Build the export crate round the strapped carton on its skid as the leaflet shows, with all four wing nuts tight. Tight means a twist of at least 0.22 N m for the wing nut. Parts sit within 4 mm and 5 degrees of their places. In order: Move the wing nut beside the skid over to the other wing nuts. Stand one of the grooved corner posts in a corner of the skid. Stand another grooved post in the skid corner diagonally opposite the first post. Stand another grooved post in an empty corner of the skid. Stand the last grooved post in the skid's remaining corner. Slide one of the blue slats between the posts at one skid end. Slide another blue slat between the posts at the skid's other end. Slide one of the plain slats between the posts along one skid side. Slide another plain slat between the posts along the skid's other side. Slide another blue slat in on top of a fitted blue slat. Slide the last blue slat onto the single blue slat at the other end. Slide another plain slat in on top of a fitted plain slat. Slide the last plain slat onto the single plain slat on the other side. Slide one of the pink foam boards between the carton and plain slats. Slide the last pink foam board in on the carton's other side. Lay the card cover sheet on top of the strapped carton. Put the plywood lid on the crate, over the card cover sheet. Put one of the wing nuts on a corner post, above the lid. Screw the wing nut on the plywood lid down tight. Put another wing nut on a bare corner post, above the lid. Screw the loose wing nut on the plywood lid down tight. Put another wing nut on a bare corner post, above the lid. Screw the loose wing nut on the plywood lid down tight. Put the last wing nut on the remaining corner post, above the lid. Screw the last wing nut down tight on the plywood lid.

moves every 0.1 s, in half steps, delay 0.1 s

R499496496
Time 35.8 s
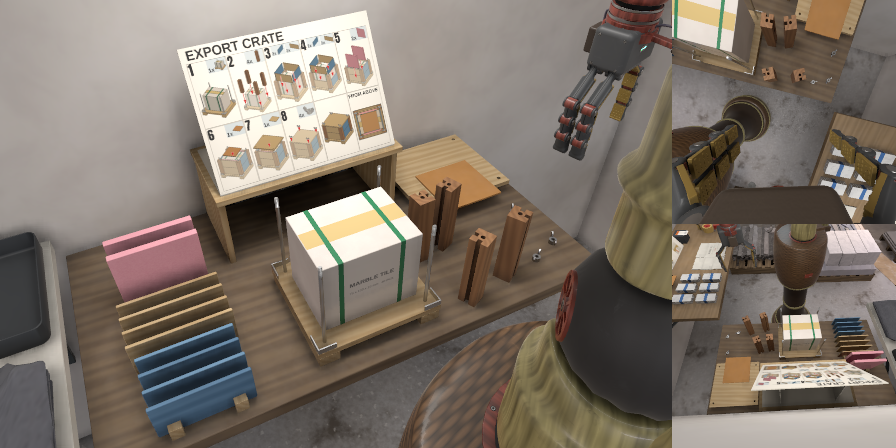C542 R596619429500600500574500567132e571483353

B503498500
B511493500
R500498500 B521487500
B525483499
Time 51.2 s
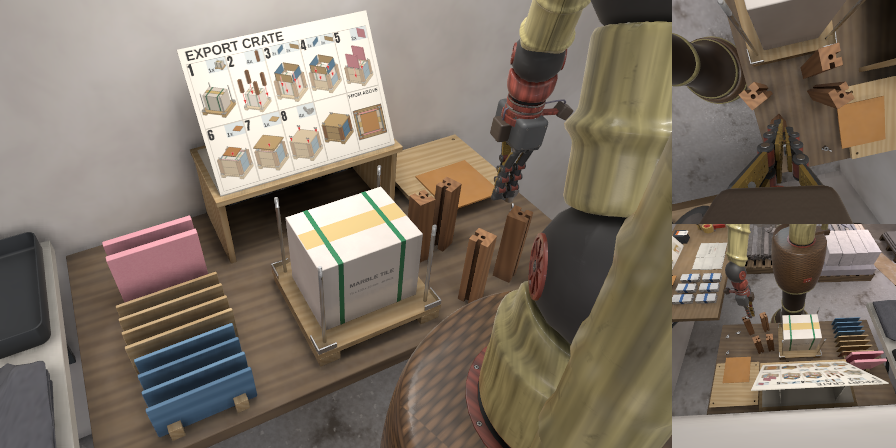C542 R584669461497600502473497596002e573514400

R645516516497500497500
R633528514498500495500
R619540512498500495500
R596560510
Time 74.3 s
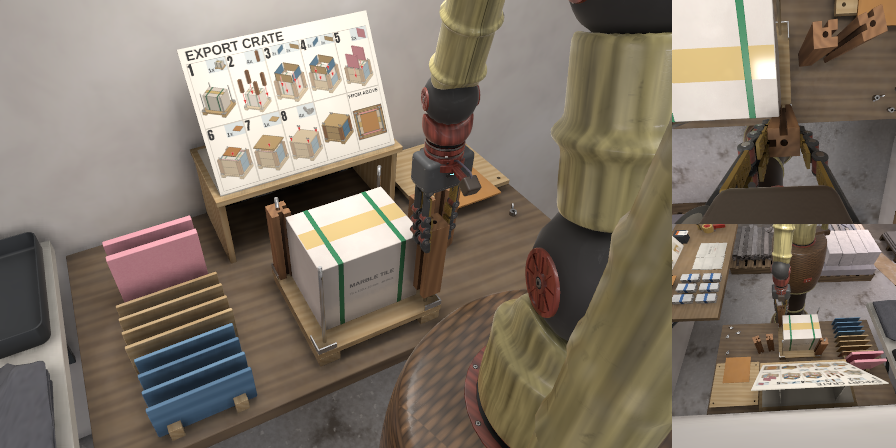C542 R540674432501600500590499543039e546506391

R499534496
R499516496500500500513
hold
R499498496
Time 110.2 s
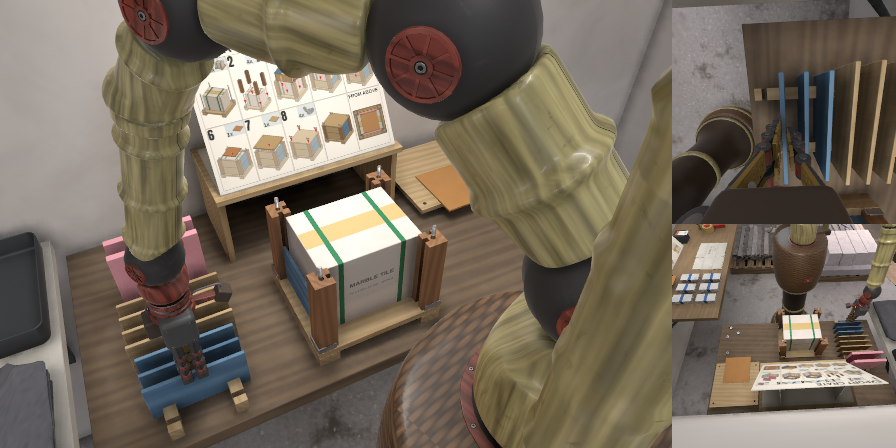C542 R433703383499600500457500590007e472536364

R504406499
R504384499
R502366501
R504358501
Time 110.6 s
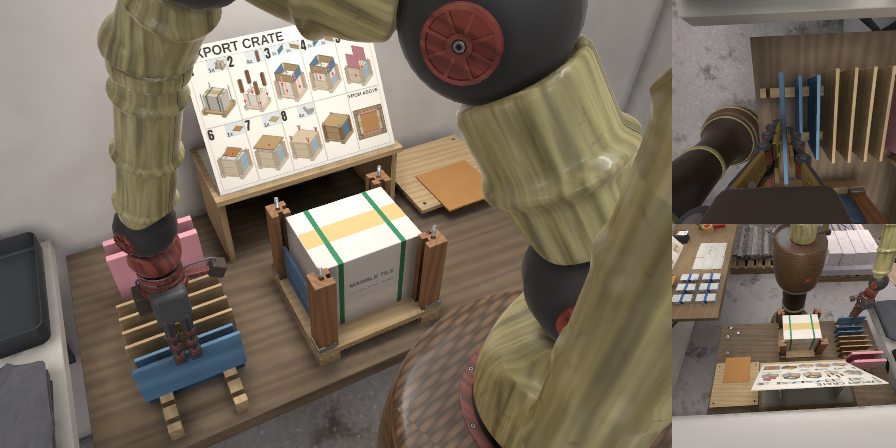C542 R433684383498600500457499590007e480519360

R507356505
R512360508501504498500
R525378519501510498500
R540396531499518497500
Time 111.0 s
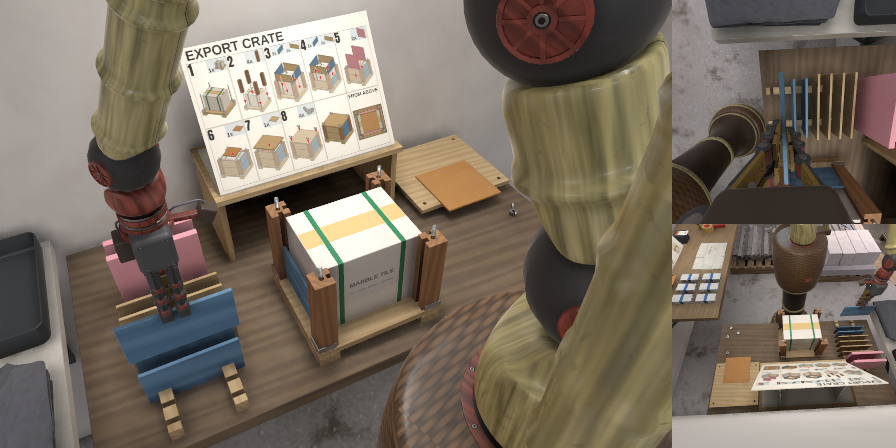C542 R434656384498600501458498591007e494501354

R562420547498528499500
R578436563498536499500
R596458576499544497500
R606472585499550497500
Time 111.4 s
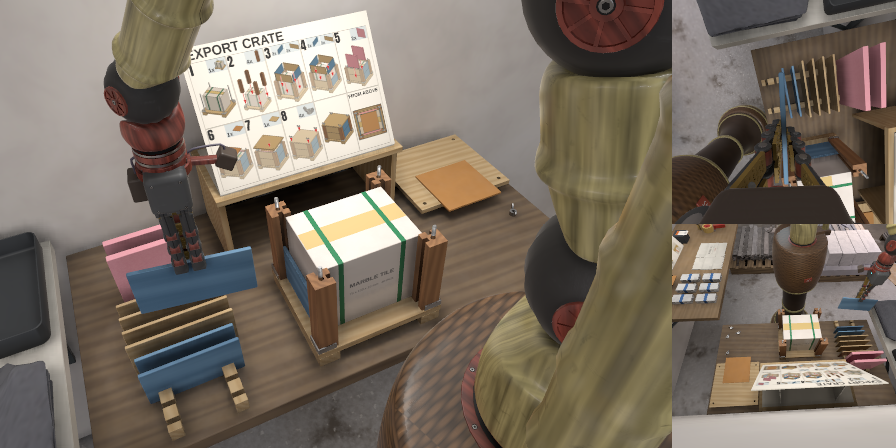C542 R446642394498600500477499597007e507493355

R613480590501554498500
R615482591501554498500
R615482589501554498500
R618482587501554498500
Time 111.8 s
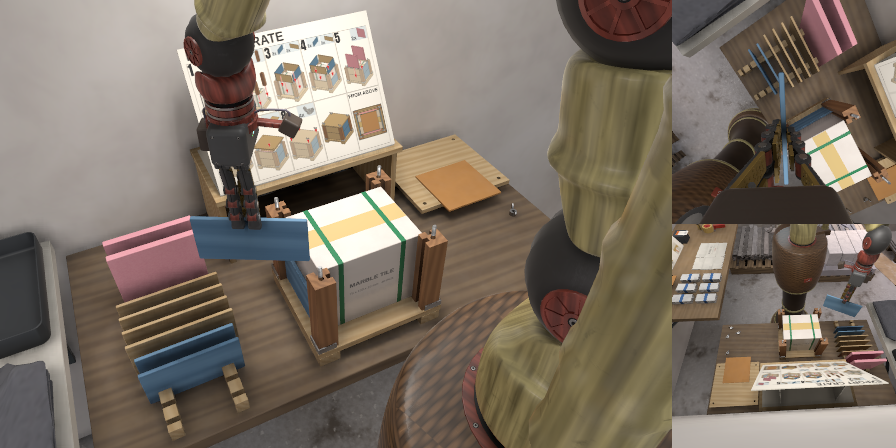C542 R465638410498600500509500600007e516491360

R618482587501554496500
R620482586501556496500
R621482584501556496500
R622482582501554496500
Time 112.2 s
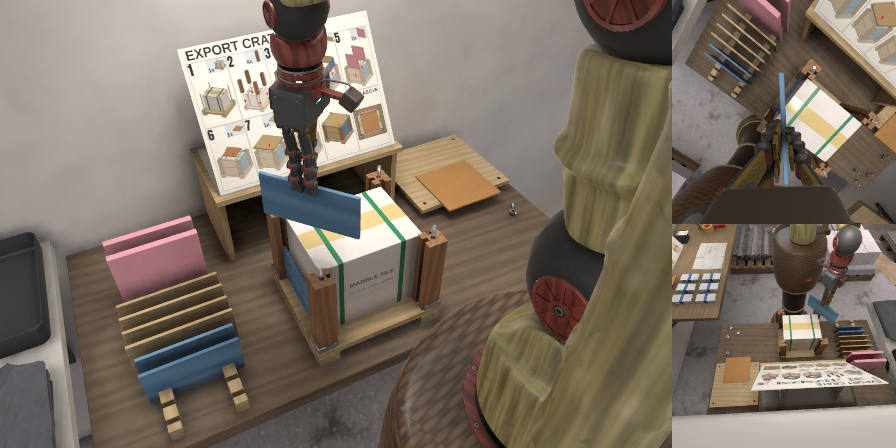C542 R488635427499600500545501589007e527489366

R620484580501554496500
R619488577501552498500
R609500570501548498500
R595518561501542496500
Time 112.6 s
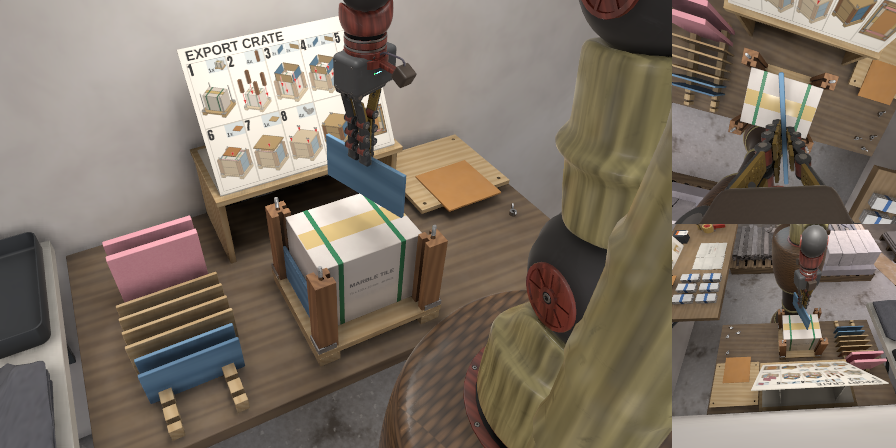C542 R514632446499600500577501564007e539491375

R574536549503534497500
R553548535503526497500
R533556520503516499500
R516554508501508498500
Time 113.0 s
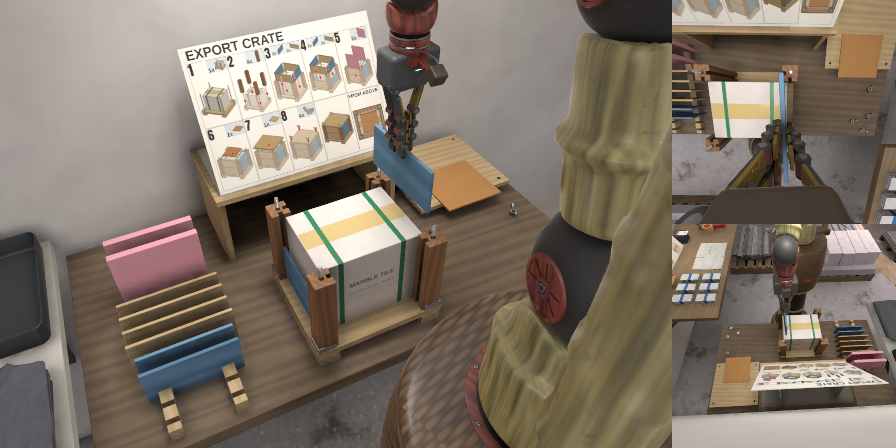C542 R528640455500600500589500545007e542497384

R506544500
R501528496
R501512498
hold
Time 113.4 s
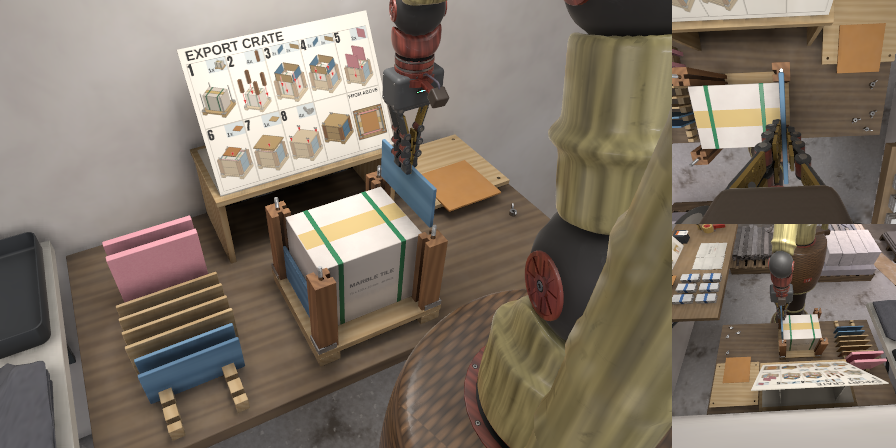C542 R529648456501600500590499543007e542500388

hold
hold
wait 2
R498496495
hold
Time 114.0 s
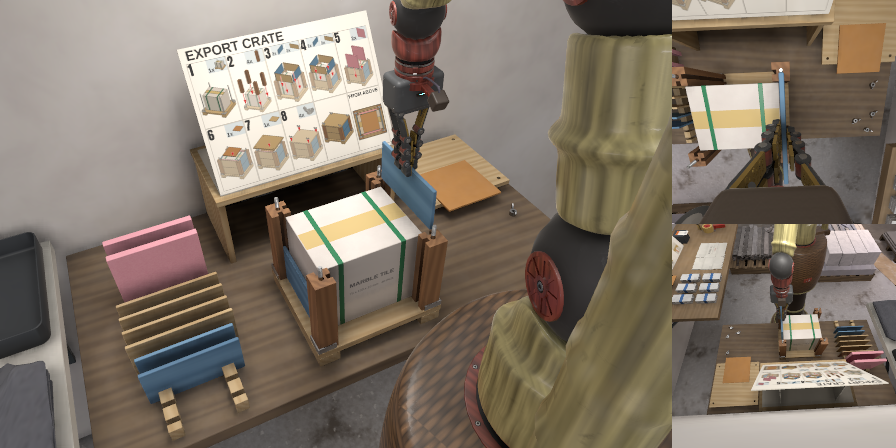C542 R529649456501600500590499544007e542500388

hold
R499496497
hold
hold
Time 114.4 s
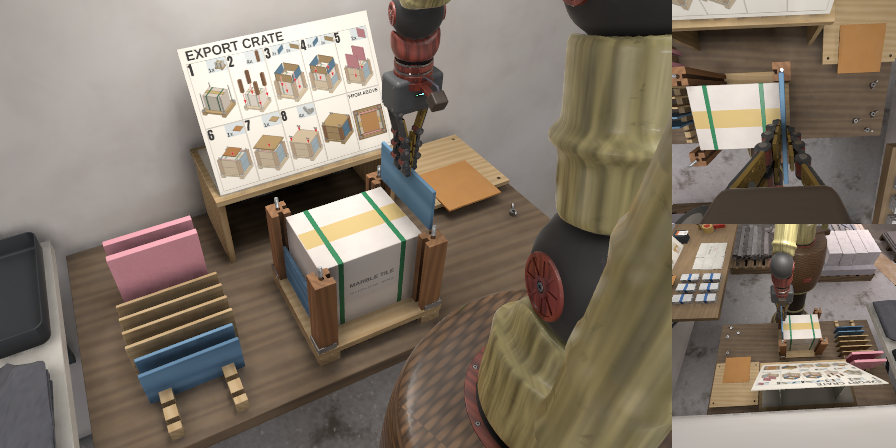C542 R529649456501600500590499544007e542500388

hold
R499500497502502501500
R499502497
R499506496
R501508498
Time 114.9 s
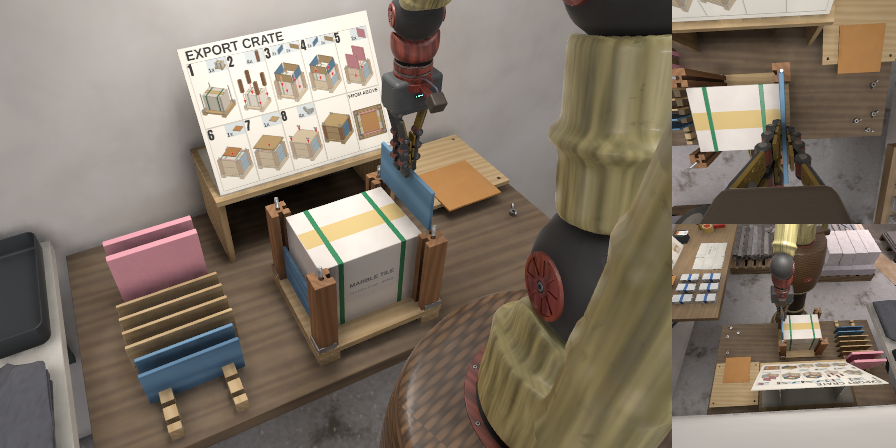C542 R528649456501600501590499543007e542501388

R501510496
R501508498
R499504496
hold
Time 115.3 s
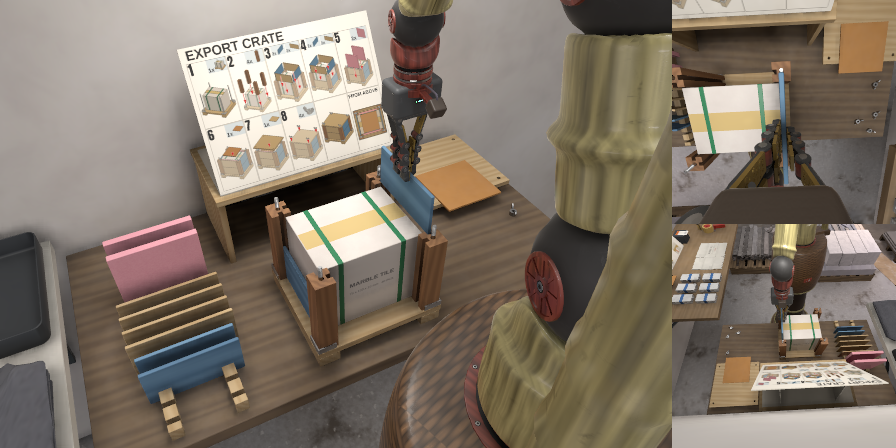C542 R529652456501600501590499543007e541502389

hold
hold
hold
R501504498
R501514498
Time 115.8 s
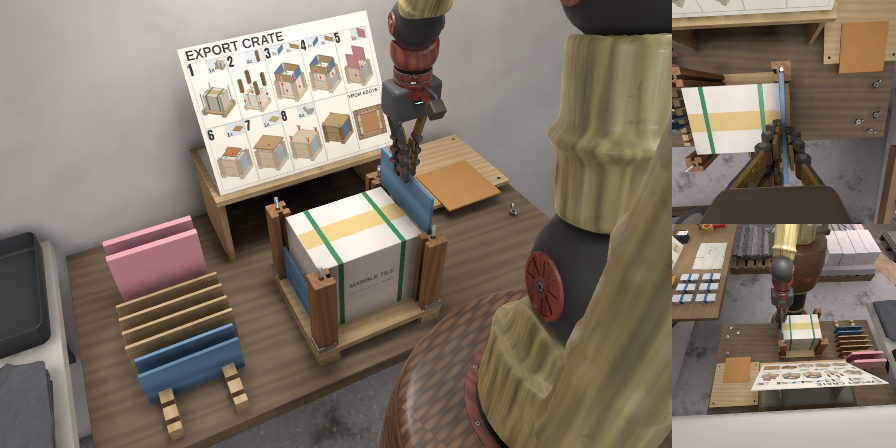C542 R528652456501600501590499543007e541502390

R499532497
R499544497
R499558496
R499560496
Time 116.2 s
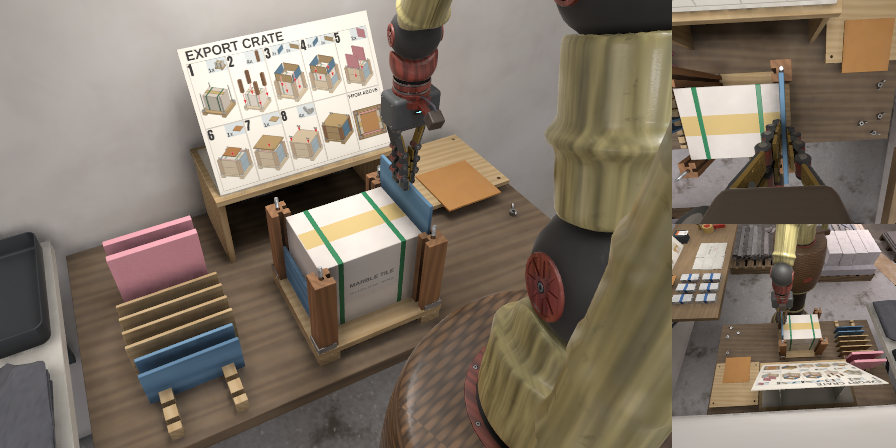C542 R528659456501600501590499543007e541506393

R499554496
R499540496
R499522496
R499512496500500500505
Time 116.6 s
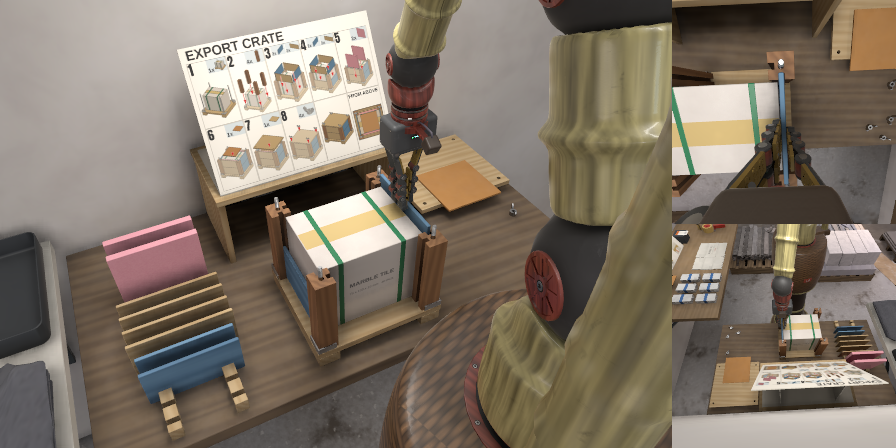C542 R528670456501600500590499543007e540513398

hold
hold
hold
hold
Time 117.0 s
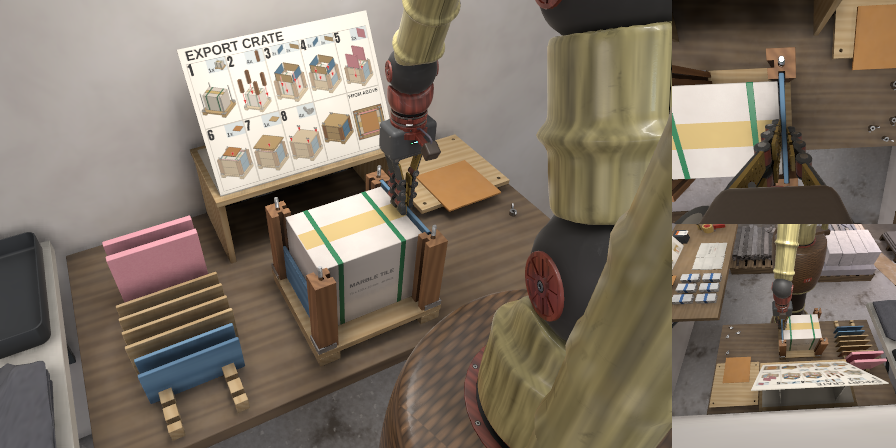C542 R528672456501600500590499543012e539515399

hold
hold
hold
hold
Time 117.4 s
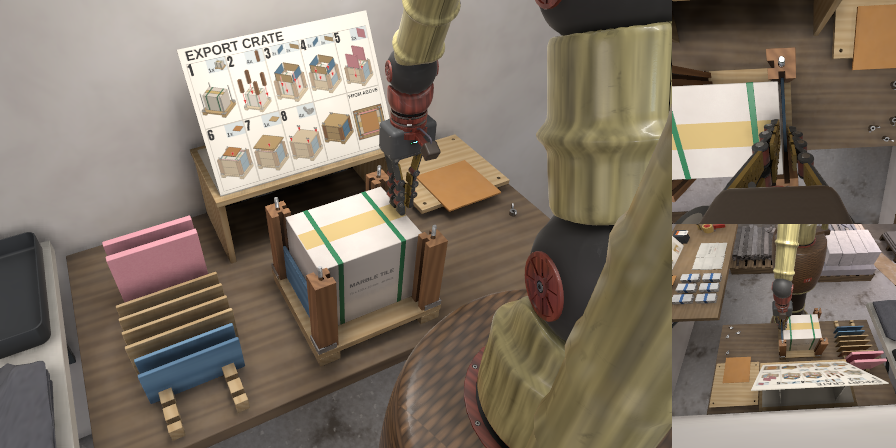C542 R528672456501600500590499543012e539515399

R501488498
R499478496
R490466492502496501500
R477462486502490501500
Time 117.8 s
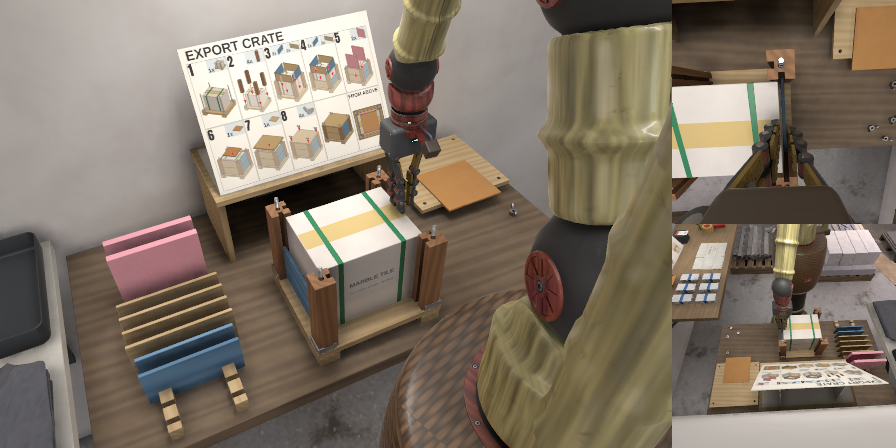C542 R528670456501600500590499543012e540513398

R457460479500482500500
R436464469500474500503
R414476462500466500500
R398488452498458499500
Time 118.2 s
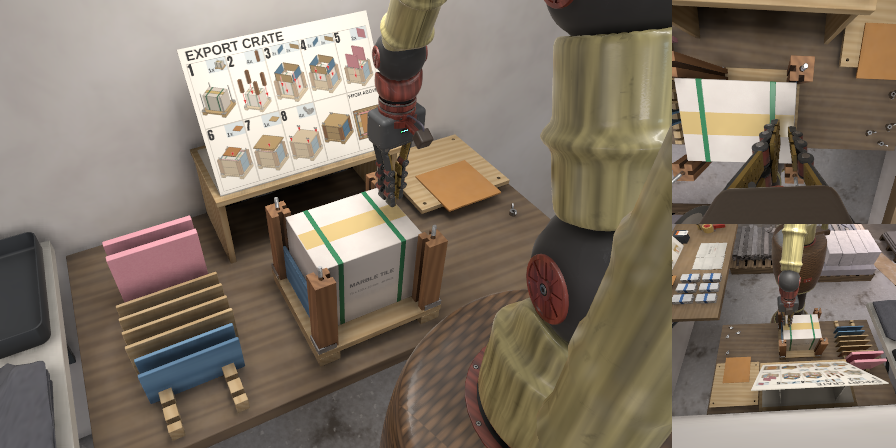C542 R521663453501600501585499553012e536508393

R384502445498452499500
R376510442499448502503
R374514442499446502500
R374514442499446502500
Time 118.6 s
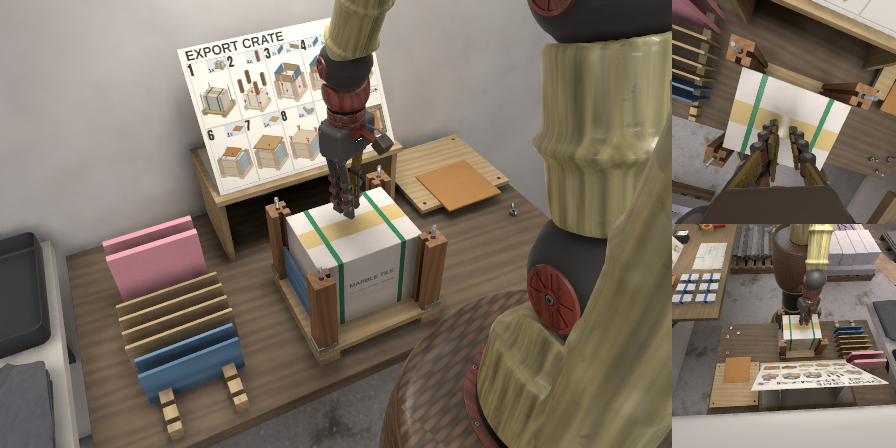C542 R495664441501600501560499580017e520508387

R372516441499446502500
R372518441499446504500
R372516441499446504500
R374514443499446504503
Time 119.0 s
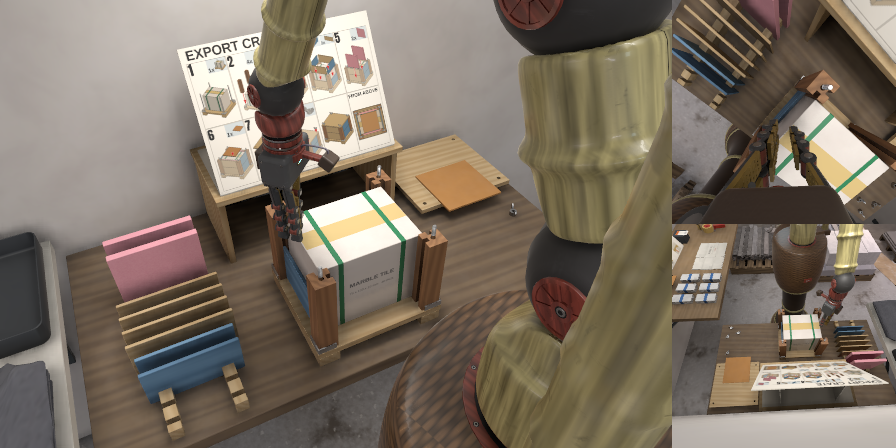C542 R470668429501600501527499596017e505512381

R374516442499446502500
R375516444499448502504
R377520445499448504500
R384526449499450504505
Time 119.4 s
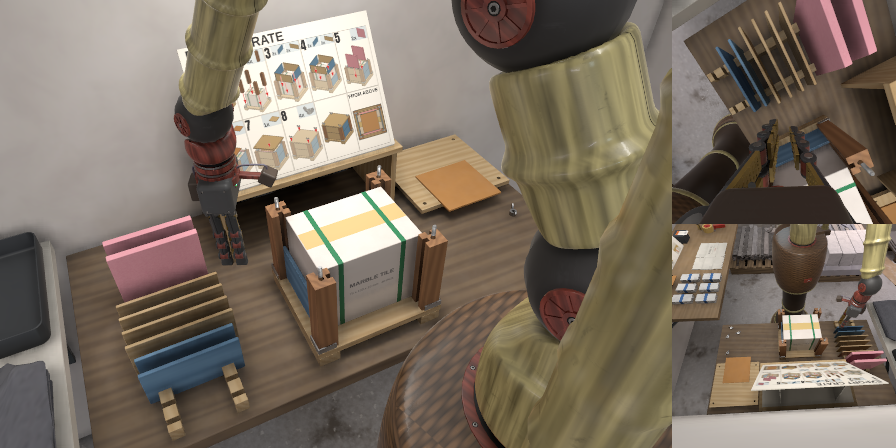C542 R444671418501600501490499600020e490518375

R401542455499456502500
R418556463499464502500
R442570471499474504500
R460576482499482504500
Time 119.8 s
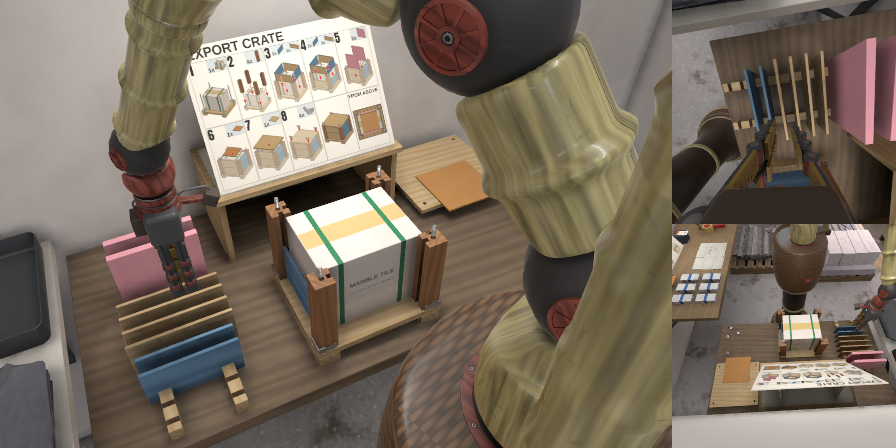C542 R425681409501600500462500592023e478530373

R482574492
R495566496
R503548499501500503500
R504530499
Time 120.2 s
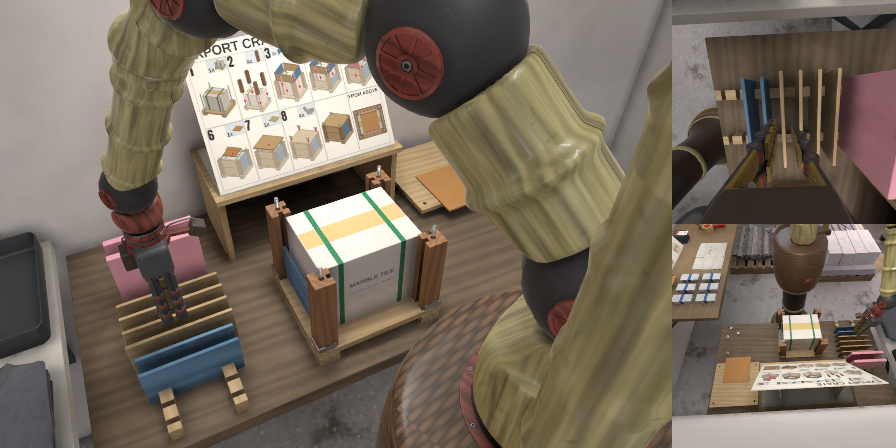C542 R421695407500600500457500590023e473541374

R502512501
hold
hold
hold
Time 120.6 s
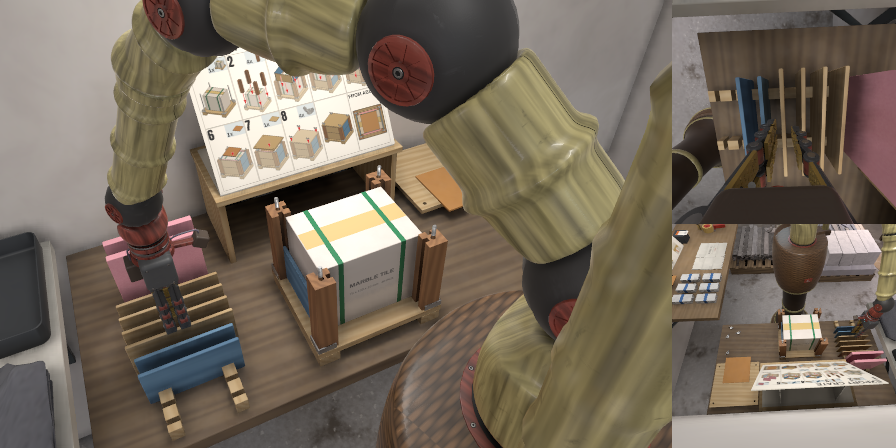C542 R421698407499600500457499590023e472542375

hold
hold
R506496502
hold
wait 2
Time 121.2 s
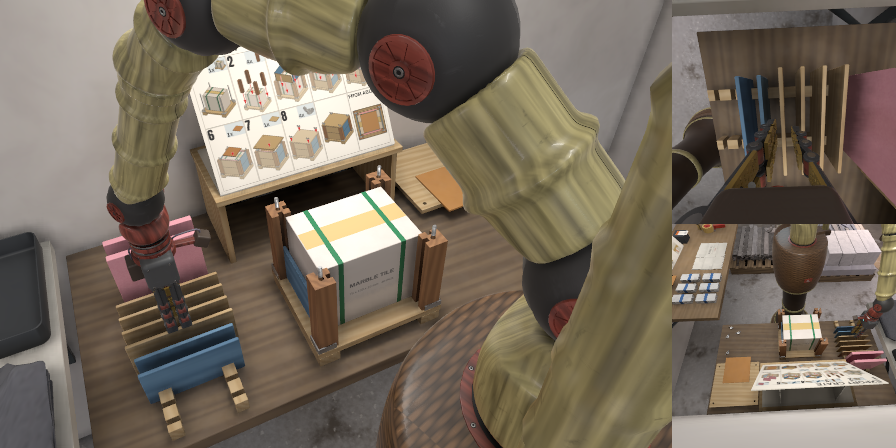C542 R421698407499600500457499590023e473542375

R502502501
R504510499
R504522499498500499500
R504528499498500499483
R504526499
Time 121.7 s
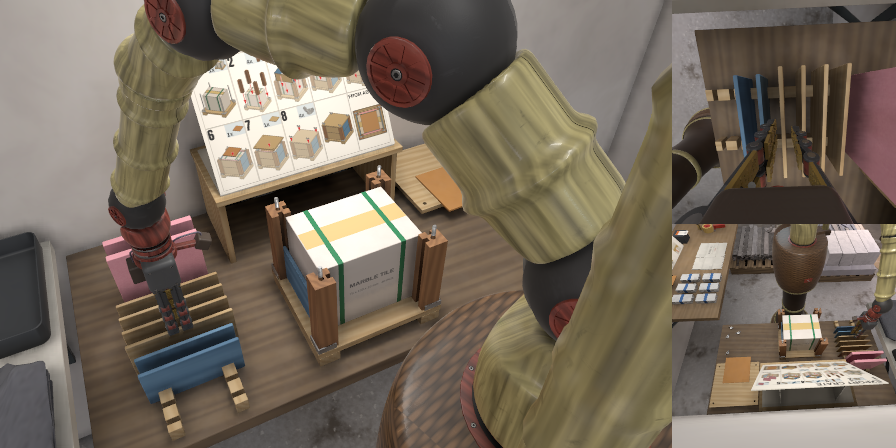C542 R421702407500600500457500590023e472546376

R504516499
R504506499
hold
hold
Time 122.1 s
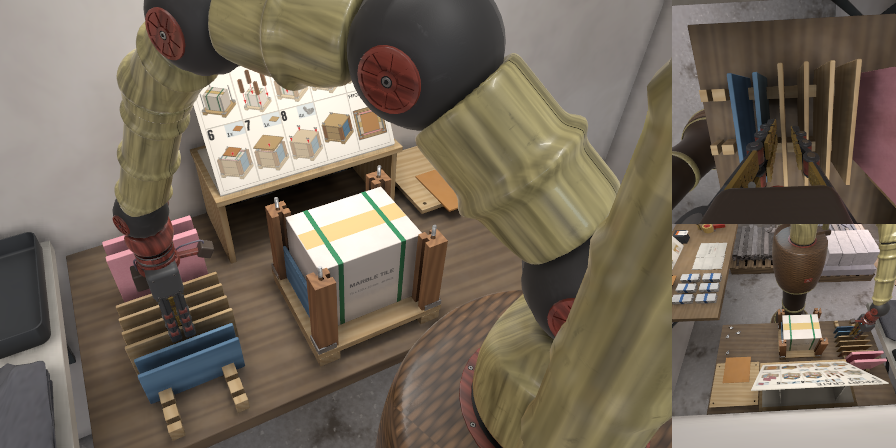C542 R422705407500600500457500590018e471548376

hold
hold
hold
hold
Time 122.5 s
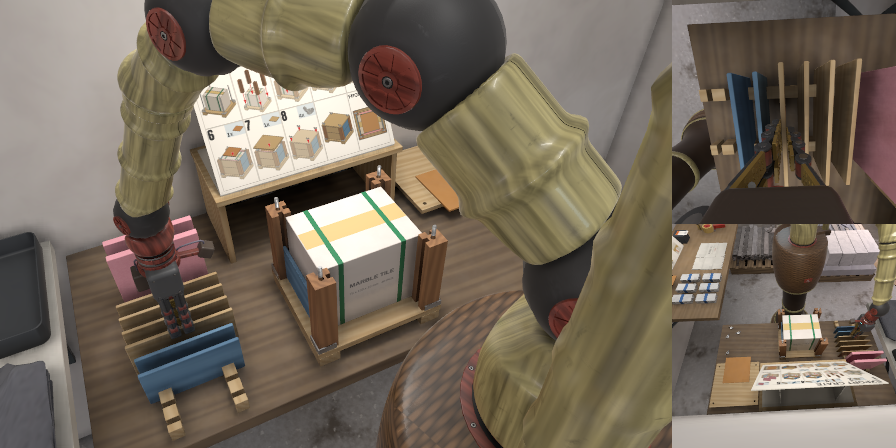C542 R422705407500600499457500590007e471548376

R503488499
R503476499
R502452501
R502432501
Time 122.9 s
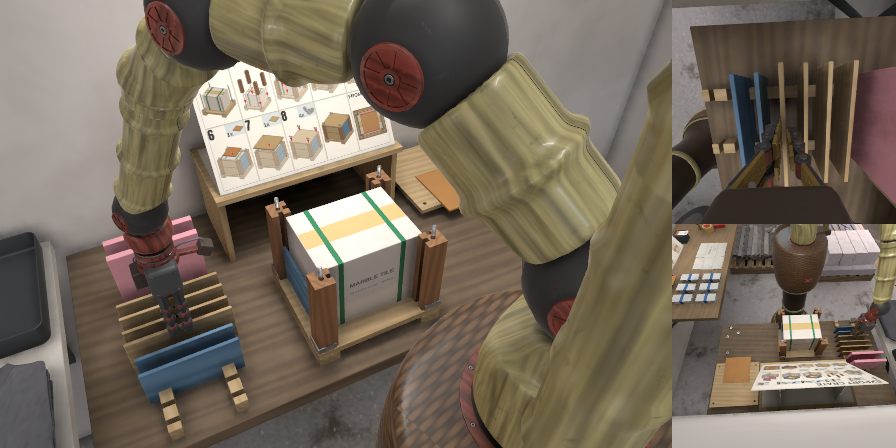C542 R422702407500600499457500590007e472545376

R502404501
R504388499
R508372501
R518370502
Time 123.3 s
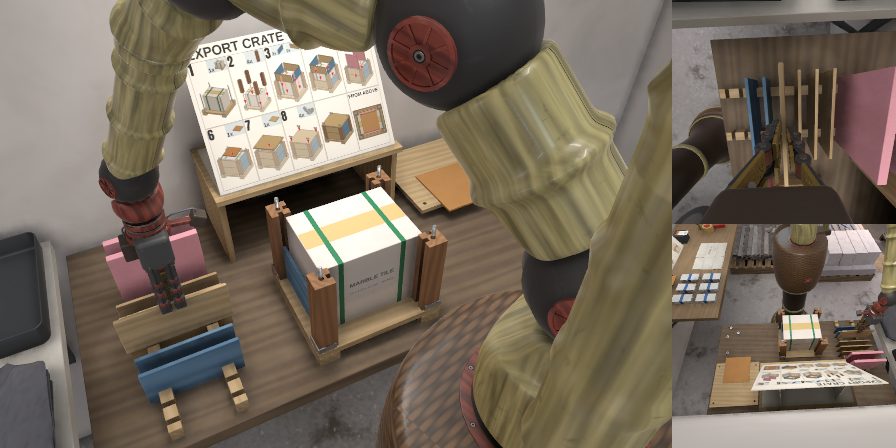C542 R422681407499600500457500590007e478529372

R537376504
R555390506
R579406510
R598418515500500500500
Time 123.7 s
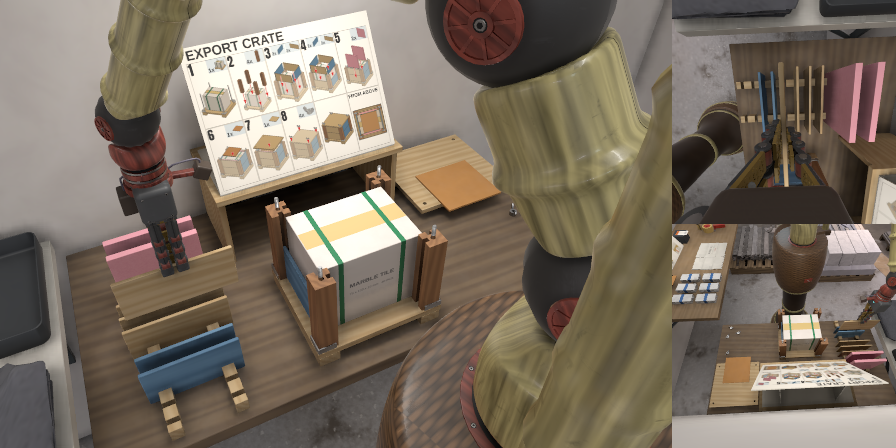C542 R431659409499600500457499590007e490511368

R617432515
R628440515501500498500
R635444515
R634444517
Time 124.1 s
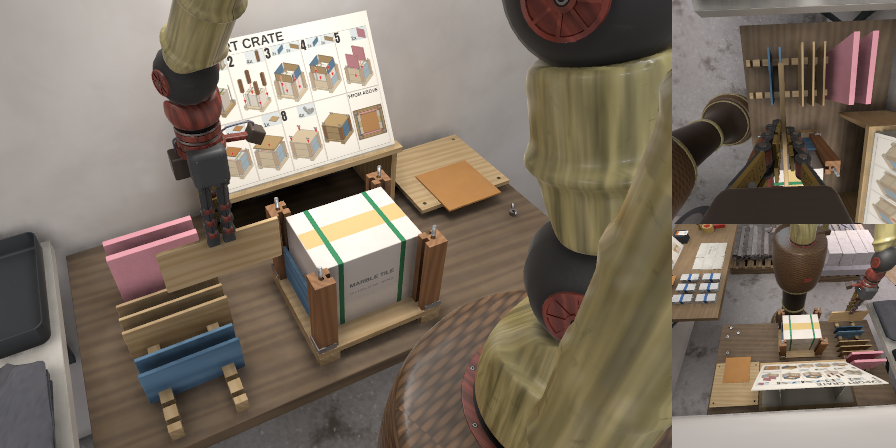C542 R455647412498600501457498590007e507498365

R636446517
R636446517
R636446517
R634446517
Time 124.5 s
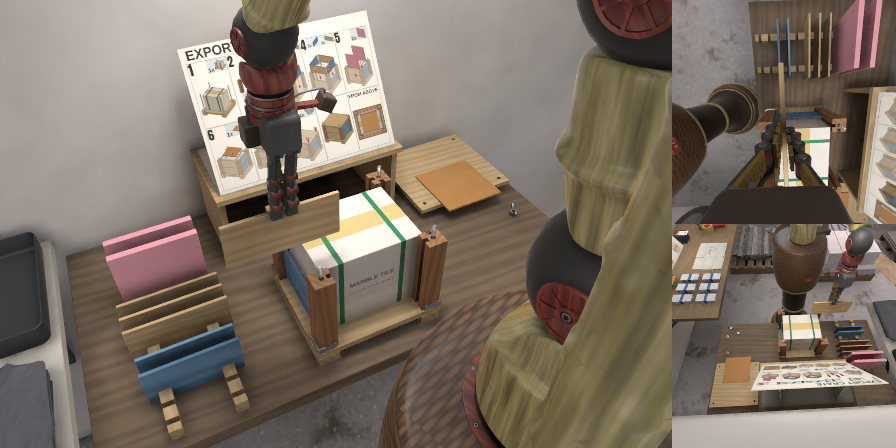C542 R481637416498600501457499590007e525488360

R632454516
R624464515
R606488511
R586514509501502496500
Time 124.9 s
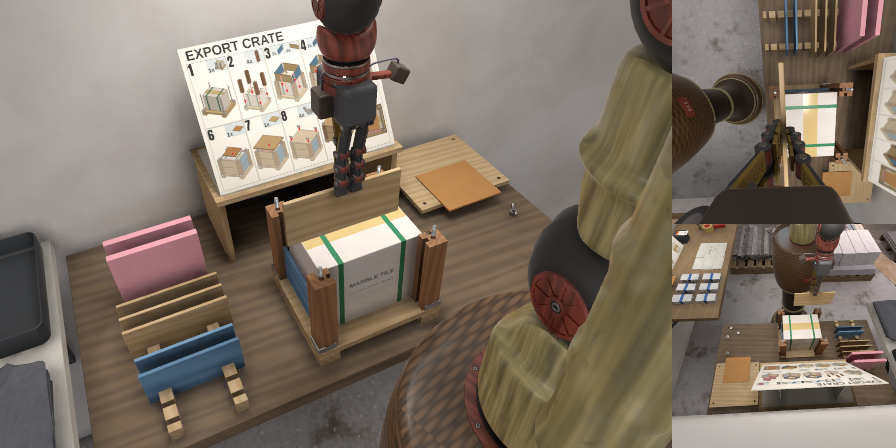C542 R503630419498600501457499590007e536484356

R564542505
R543558504
R523566502
R511566500
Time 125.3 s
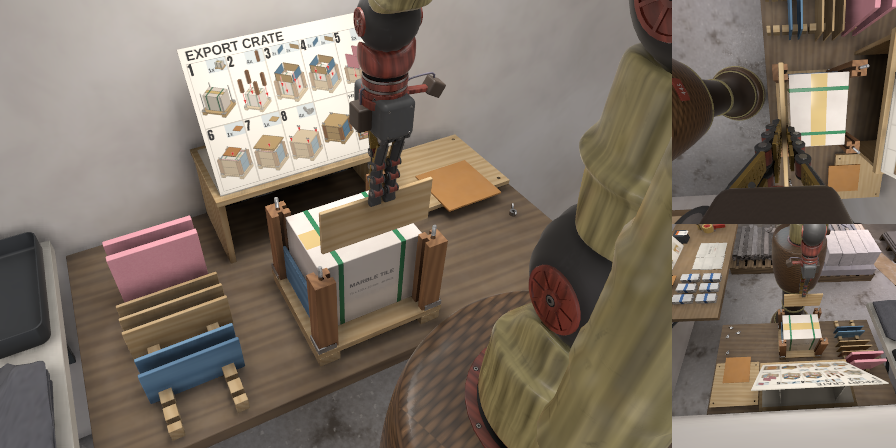C542 R514641420499600501457499590007e538487362

R505550498
R503530497
R501510496
hold
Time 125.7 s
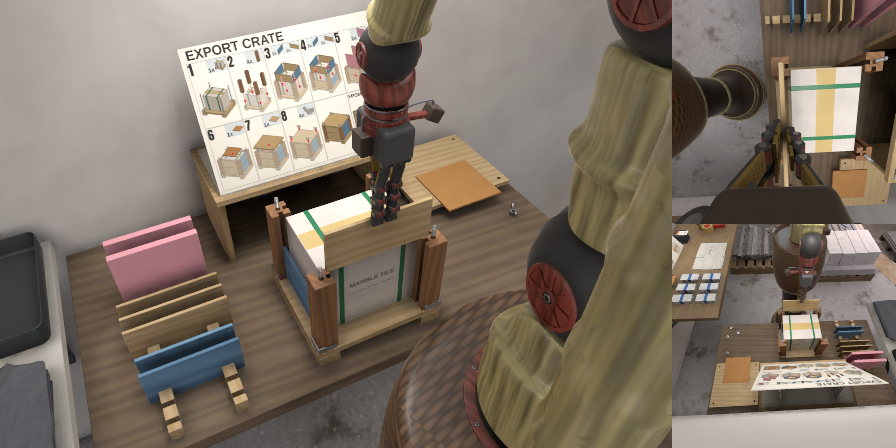C542 R515648420500600501457499590007e537491367

hold
hold
R500498500
hold
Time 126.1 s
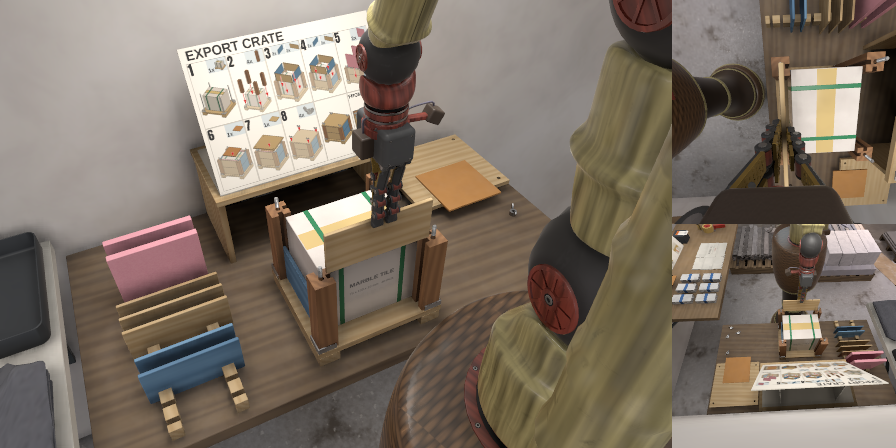C542 R515648420500600501457499590007e536491367

hold
R501498498
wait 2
R499496497
hold
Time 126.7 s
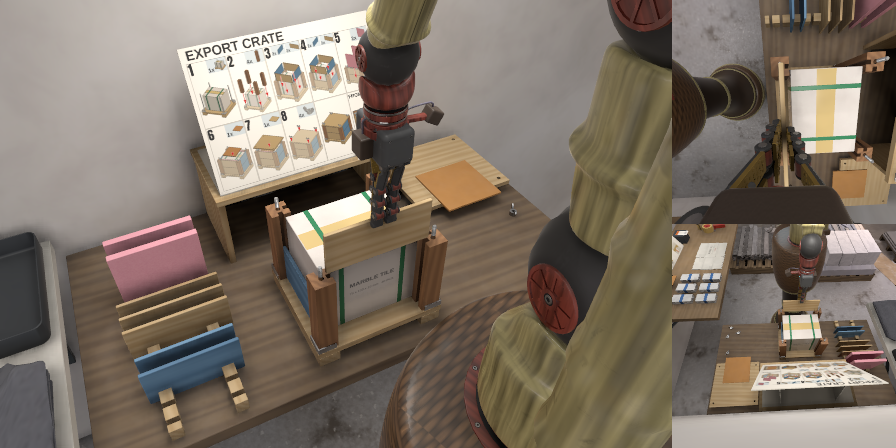C542 R515649420500600501457499590007e536491367

hold
R503498497
R505502498498498499500
R505504498
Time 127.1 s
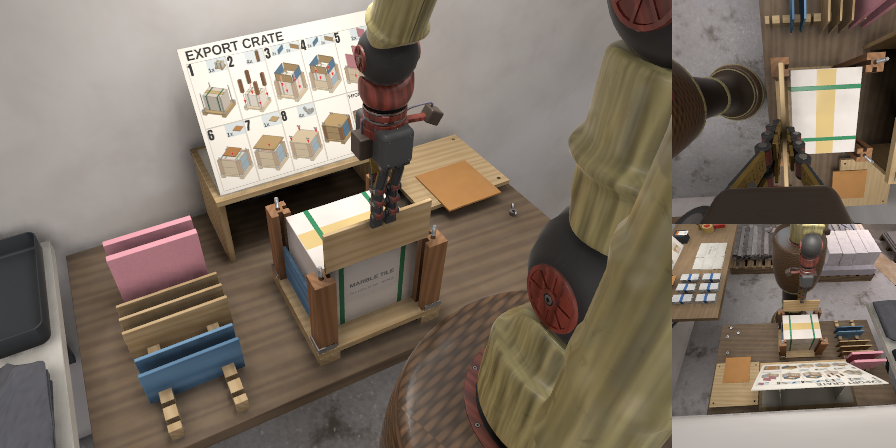C542 R515649420500600501457499590007e536491367

R503508499
R501508498
R501510496
R501508496
